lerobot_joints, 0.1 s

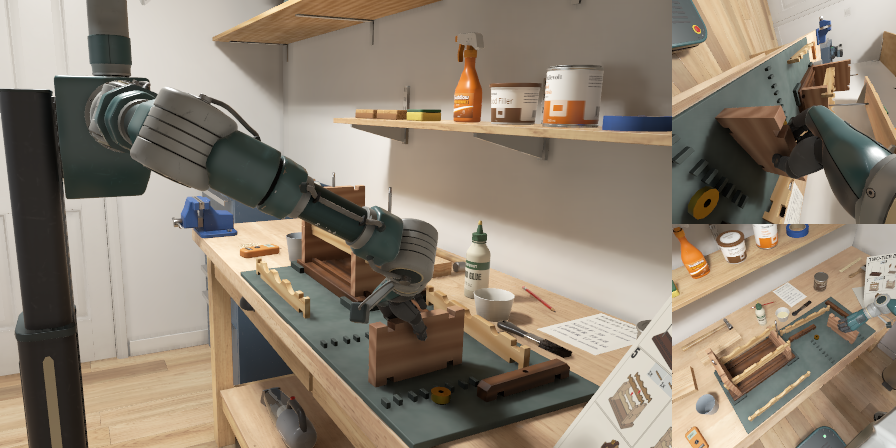R joints 69 87 -97 82 151 -54 -148, 461 -441 89, 57 7 -82, -13 99 -1, 17, tips 15 30 124, 21 62 125, 4 62 125, -13 62 122, -28 58 109. Torso joints 807. Base. Camera -15 -1171 448, 41 89 -21, 91 -42 1
{"j1.pos": 68.6, "j2.pos": 86.9, "j3.pos": -96.9, "j4.pos": 81.9, "j5.pos": 150.5, "j6.pos": -54.0, "j7.pos": -147.8, "grip.pos": 18, "thumb_x.pos": 15.2, "thumb_y.pos": 30.0, "thumb_z.pos": 124.2, "index_x.pos": 21.2, "index_y.pos": 62.1, "index_z.pos": 125.3, "middle_x.pos": 4.0, "middle_y.pos": 62.3, "middle_z.pos": 125.1, "ring_x.pos": -12.8, "ring_y.pos": 61.9, "ring_z.pos": 121.5, "little_x.pos": -27.6, "little_y.pos": 58.3, "little_z.pos": 109.2, "t1.pos": 807.2, "forward.pos": 0.0, "left.pos": 0.0, "turn_left.pos": 0.0}

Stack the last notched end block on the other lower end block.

{"j1.pos": 69.0, "j2.pos": 87.4, "j3.pos": -96.5, "j4.pos": 82.5, "j5.pos": 149.8, "j6.pos": -54.2, "j7.pos": -146.9, "grip.pos": 2, "thumb_x.pos": 17.7, "thumb_y.pos": 56.7, "thumb_z.pos": 114.5, "index_x.pos": 20.4, "index_y.pos": 48.0, "index_z.pos": 120.4, "middle_x.pos": 4.0, "middle_y.pos": 54.9, "middle_z.pos": 122.4, "ring_x.pos": -12.1, "ring_y.pos": 58.4, "ring_z.pos": 120.7, "little_x.pos": -27.5, "little_y.pos": 59.0, "little_z.pos": 109.2, "t1.pos": 807.2, "forward.pos": -0.1, "left.pos": 0.0, "turn_left.pos": 0.0}
